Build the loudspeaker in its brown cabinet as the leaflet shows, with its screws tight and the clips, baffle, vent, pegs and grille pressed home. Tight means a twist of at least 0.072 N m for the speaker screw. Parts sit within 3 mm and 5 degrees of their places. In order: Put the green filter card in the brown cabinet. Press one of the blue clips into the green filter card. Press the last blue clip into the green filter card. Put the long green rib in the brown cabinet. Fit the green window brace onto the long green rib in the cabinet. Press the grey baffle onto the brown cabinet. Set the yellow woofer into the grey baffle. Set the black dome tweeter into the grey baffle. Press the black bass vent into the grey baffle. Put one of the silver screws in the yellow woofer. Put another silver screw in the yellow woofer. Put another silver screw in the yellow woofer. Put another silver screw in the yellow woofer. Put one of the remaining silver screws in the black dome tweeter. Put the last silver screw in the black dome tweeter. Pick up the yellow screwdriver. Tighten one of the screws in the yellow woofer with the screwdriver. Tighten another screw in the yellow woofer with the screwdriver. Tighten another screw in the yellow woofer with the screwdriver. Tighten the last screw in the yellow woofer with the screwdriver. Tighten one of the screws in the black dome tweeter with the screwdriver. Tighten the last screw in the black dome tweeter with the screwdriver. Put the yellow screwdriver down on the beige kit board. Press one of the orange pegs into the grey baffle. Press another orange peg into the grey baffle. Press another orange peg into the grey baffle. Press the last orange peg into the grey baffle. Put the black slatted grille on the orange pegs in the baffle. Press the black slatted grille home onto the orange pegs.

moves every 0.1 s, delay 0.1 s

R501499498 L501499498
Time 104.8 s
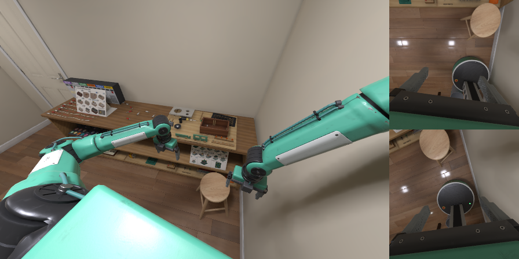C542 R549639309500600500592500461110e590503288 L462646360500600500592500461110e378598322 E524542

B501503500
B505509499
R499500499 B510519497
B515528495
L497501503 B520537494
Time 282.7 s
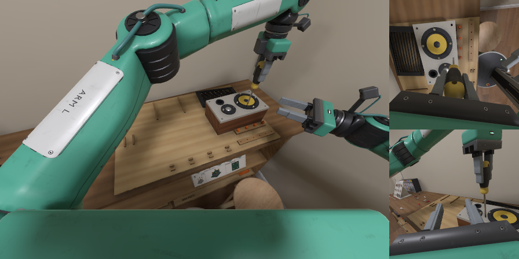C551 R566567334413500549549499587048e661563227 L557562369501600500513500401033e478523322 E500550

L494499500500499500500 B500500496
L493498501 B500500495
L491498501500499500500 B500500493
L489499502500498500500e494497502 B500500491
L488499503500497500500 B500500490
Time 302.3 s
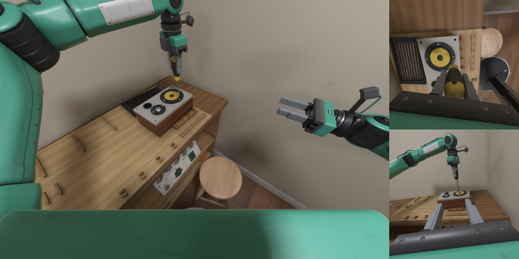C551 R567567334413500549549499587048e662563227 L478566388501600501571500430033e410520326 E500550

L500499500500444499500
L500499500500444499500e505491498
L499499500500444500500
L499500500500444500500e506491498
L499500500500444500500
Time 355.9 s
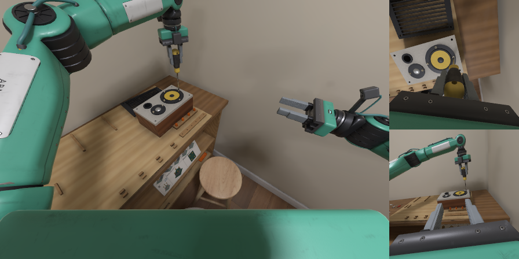C551 R567567333413500549549499587048e662563226 L476567408500600501582499557033e426522330 E500550

L498501500500444499500
L498501500501444499500e504496500
L498501500501451500500
L499501499501489500500
L499501499501531500500
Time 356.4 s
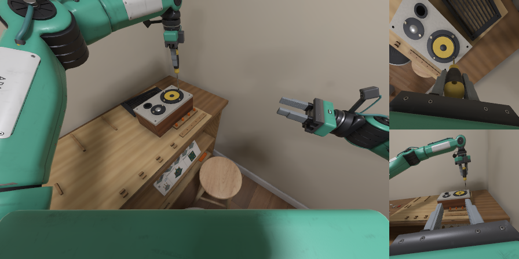C551 R567567334413500549549499587048e662563227 L475568409501600501498499600033e427519329 E500550

L500501499501553500500e500506502
L500501499500557500500
L500501498500558500500
L499501498500558499500e498505502
L499501498500558499500
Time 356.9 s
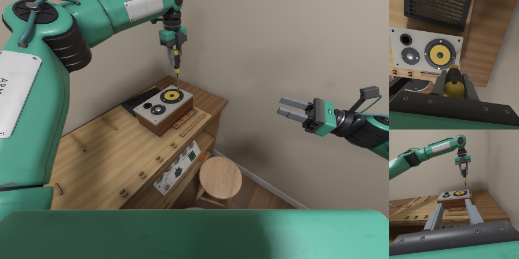C551 R567567334413500549549499587048e662563227 L475567409500600501570500572033e426522330 E500550

L499501498500558499500
L499501498501558500500e499507503
L499501498500558499500
L499501498500559499500e499505501
L499501498500559499500
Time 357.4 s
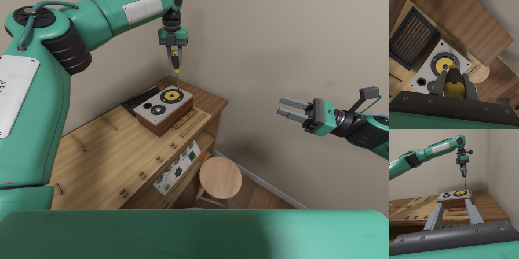C551 R567567334413500549549499587048e662563227 L475568408500600501599500487033e425524330 E500550

L499501498500558500500
L498500498500558500500e499506501
L498500498500558499500
L498501498500554499500
L498501499500535500500
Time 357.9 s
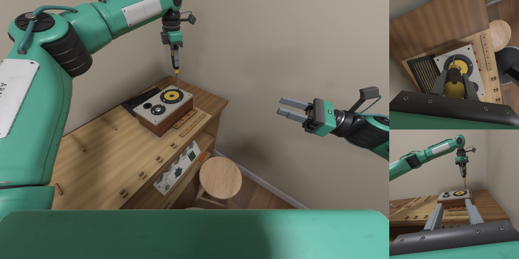C551 R567567334413500549549499587048e662563227 L475568408500600501539501408033e423526331 E500550

hold
L499501499500503500500
hold
hold
hold
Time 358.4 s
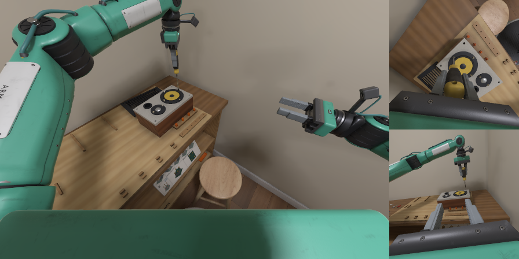C551 R567567334413500549549499587048e662563227 L475568408501600501499501400033e423527331 E500550

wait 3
L499500499500520500500e503500500
L498500499500536500500
L498501499500529500500
hold
hold
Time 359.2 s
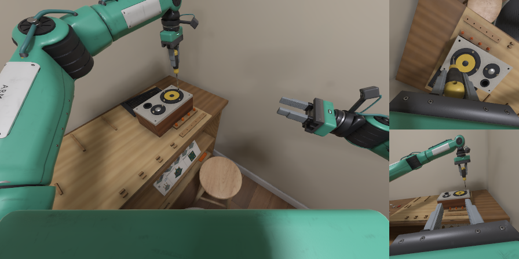C551 R567567334413500549549499587048e662563227 L475568408501600501469501405033e423527331 E500550

hold
L499498498500496500500
L499495498500492500500
L498490498500493500500
L494487498500495500500
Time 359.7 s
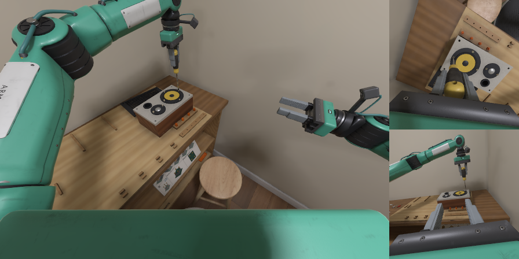C551 R567567334413500549549499587048e662563227 L475567408501600501469501405033e423527331 E500550

L483490496500492500500e490493496
L470494495500487500500
L463497494500485499500
L463499494500485499500
L471499495500488500500
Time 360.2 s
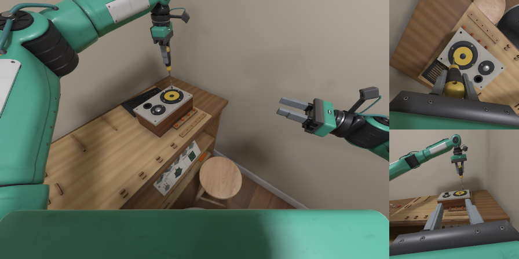C551 R567567333413500549549499587048e662563227 L464564406501600501488501401033e414525329 E500550

L481498496500488501500
L491498497500475500500e497496498
L497499498500459500500e502495499
L499499499500451500500
L500499499500450500500e505497500
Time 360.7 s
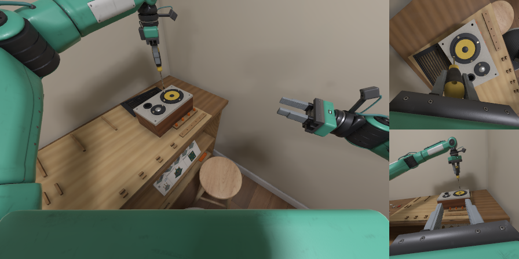C551 R567567334413500549549499587048e662563226 L456564404501600501530501405033e407523326 E500550

L500499499500449500500
L500499499500449499500e505494500
L500499500500449499500
L499498500500449500500
L499499499500449500500
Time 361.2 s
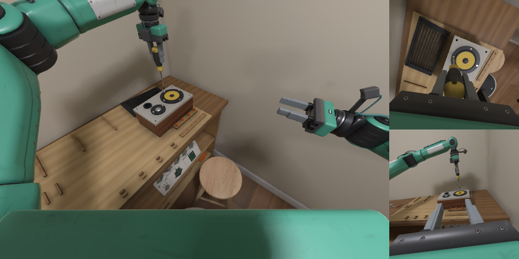C551 R567567333413500549549499587048e662563226 L456564405501600501594499466033e409521325 E500550

L499499500500449500500e505496500
L499499500500449500500
L499498500500449500500
L499499500501449500500e504495498
L498499500501452500500
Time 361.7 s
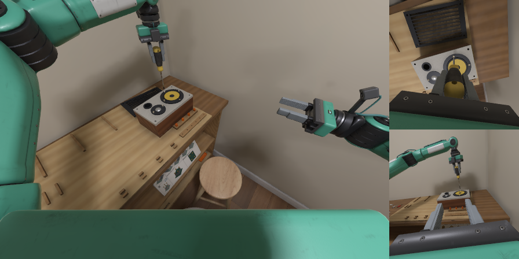C551 R567567333413500549549499587048e662563226 L456564405501600501584499554033e410519325 E500550

L498499499500469499500
hold
L499499498
hold
L499499498
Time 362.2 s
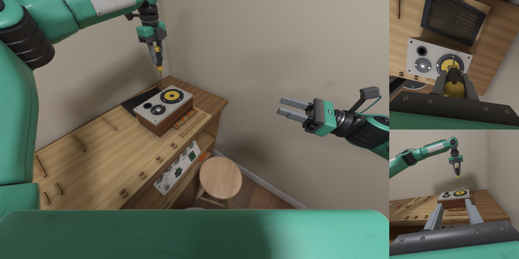C551 R567567334413500549549499587048e662563226 L456564406501600501551499586033e410518325 E500550

L499502498
L499506498500500501500
L499508499
L499507499500503500500
L499504498500522500500e500503501
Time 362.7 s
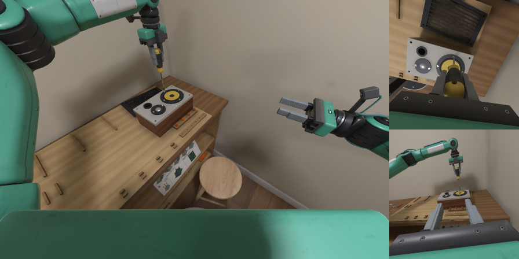C551 R567567334413500549549499587048e662563226 L456566405500600501551499586033e410518325 E500550

L499501498500542500500e501504502
L499500498500552500500
L499500498500553500500
L499500498500553500500e499507502
L498500498500554499500
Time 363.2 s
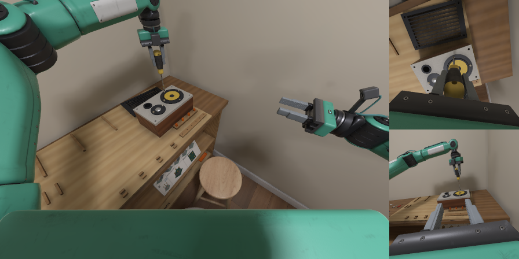C551 R567567334413500549549499587048e662563227 L456567405500600501591499542033e409521326 E500550

L498500498500554499500e500505503
L498500499500554500500
L499500499500554500500
L499500499500554500500e500506501
L498500498500554500500
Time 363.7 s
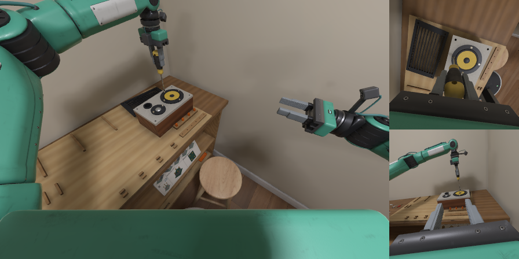C551 R567567334413500549549499587048e662563227 L456567405500600501581500441033e407524326 E500550

L498500498500554500500
L498500499500554500500e500506502
L498500499500554500500
L498500499500554500500e501503501
L498500499500554500500
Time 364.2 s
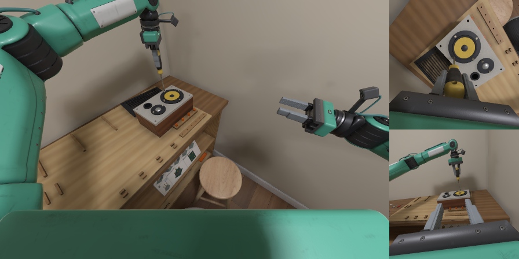C551 R567567334413500549549499587048e662563227 L456567405500600501496501400033e406526327 E500550

L498500499500554500500
L498500500500554500500e502505502
L498500500500554500500
L499500500500553500500
L499500500500554500500e503504502
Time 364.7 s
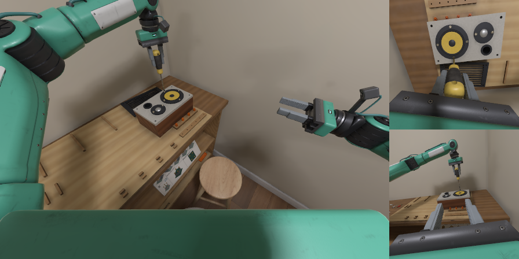C551 R567567334413500549549499587048e662563227 L455567405501600501415501447033e406528327 E500550

L499500500500550500500
L499500499500532500500
L499500499500513500500
hold
hold
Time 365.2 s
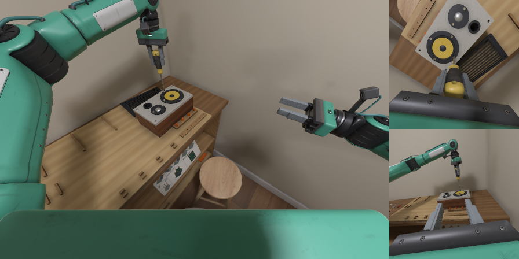C551 R567567334413500549549499587048e662563227 L455567405501600501401500512033e407530328 E500550

L499498498501492500500
L499496498501483500500
L499495498500467500500e503495499
L499496498500453500500e504495500
L499498498500446500500e503495499
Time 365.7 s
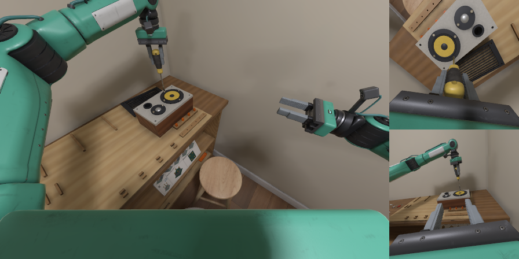C551 R567567334413500549549499587048e662563226 L455566405501600501401501488033e407529327 E500550

L499499498500444500500
L499498498500443500500
L500499498500444500500e502497499
L500499498501444500500
L500498498501444500500e503495500
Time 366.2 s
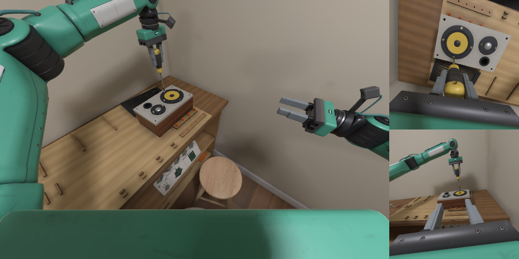C551 R567567333413500549549499587048e662563226 L456566405500600501457501410033e407526327 E500550

L500499498500444500500
L500499499500444499500e504496500
L500499499500443499500
L499499499500443500500e504495499
L499499499500444500500
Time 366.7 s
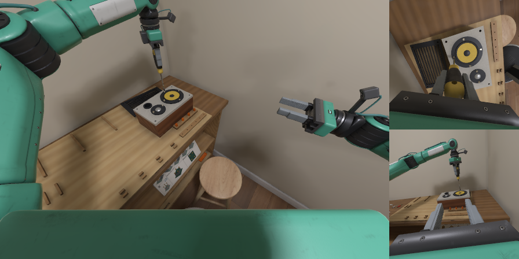C551 R567567333413500549549499587048e662563226 L456566405501600501554501416033e407524326 E500550

L500498499500444500500e506495500
L500499499500444499500
L499499500501444500500e505495500
L498499500501444500500
L499499499500444500500e505495499
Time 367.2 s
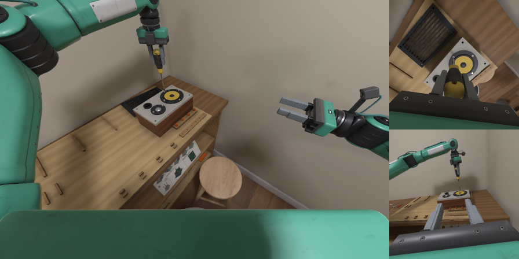C551 R567567334413500549549499587048e662563226 L456566405500600501600500502033e408521326 E500550

L499501499500444499500
L499501500500443500500e506495499
L498500500500444500500
L498500499501444500500
L498501499501444500500e503495499
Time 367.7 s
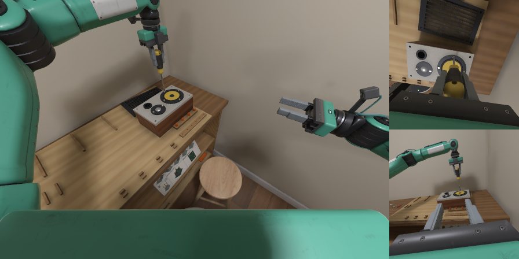C551 R567567333413500549549499587048e662563226 L456567406500600501551499586033e410518325 E500550

L498501499501451500500
L499501499500489500500
L500501499500531500500e501505501
L500501499500553500500
L500501498500558500500
